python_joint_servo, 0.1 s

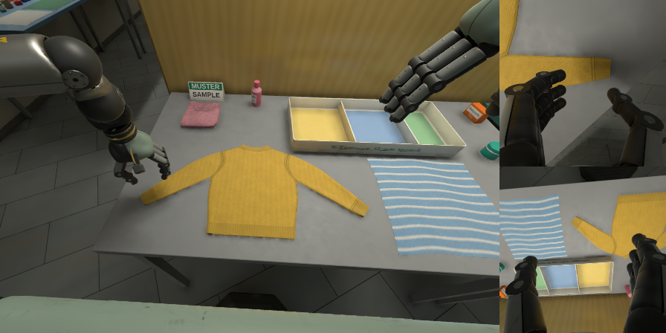R joints -7 146 37 113 -78 59 53, 403 -270 374, 0 0 -100, 0 100 0, 126, tips 0 -75 145, 23 74 147, 0 74 147, -23 74 147. L joints 123 56 -123 121 -76 12 91, 453 297 93, 1 -1 -100, -50 87 -1, 58, tips 0 45 145, 23 -32 147, 0 -32 147, -23 -32 147. Torso joints 660. Base. Head 3 52. Camera 129 4 559, 61 3 -79, 5 -100 0
right.servo_j([-0.118, 2.555, 0.653, 1.973, -1.370, 1.026, 0.929])
right.gripper.move(0.126)
right.move_thumb(0.000, -0.075, 0.145)
right.move_index(0.023, 0.074, 0.147)
right.move_middle(0.000, 0.074, 0.147)
right.move_ring(-0.023, 0.074, 0.147)
left.servo_j([2.151, 0.976, -2.149, 2.112, -1.325, 0.216, 1.593])
left.gripper.move(0.058)
left.move_thumb(0.000, 0.045, 0.145)
left.move_index(0.023, -0.032, 0.147)
left.move_middle(0.000, -0.032, 0.147)
left.move_ring(-0.023, -0.032, 0.147)
torso.move(0.660)
base.move(0.000, 0.000, 0.000)
head.move(0.051, 0.907)

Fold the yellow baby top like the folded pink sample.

left.servo_j([2.135, 1.046, -2.167, 2.161, -1.327, 0.163, 1.653])
left.gripper.move(0.046)
left.move_thumb(0.000, 0.035, 0.145)
left.move_index(0.023, -0.028, 0.147)
left.move_middle(0.000, -0.028, 0.147)
left.move_ring(-0.023, -0.028, 0.147)
